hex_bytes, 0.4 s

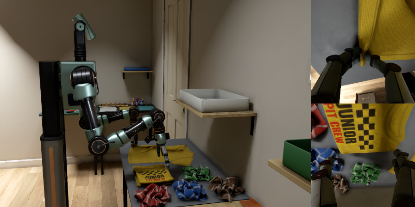R 47 539 1356, 17 99 5, -21 -1 98, 126, tips 0 -75 146, 12 74 147, -12 74 147. L -148 632 1842, 0 100 0, -15 0 -99, 7, tips 0 12 145, 12 -11 147, -12 -14 146. Base. Camera 1413, 0 18 98, 100 -1 0

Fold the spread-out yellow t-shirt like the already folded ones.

800800800800800800000800800800800800800800800800800800800800800800FFF8007B88028008597FE800847801800800800
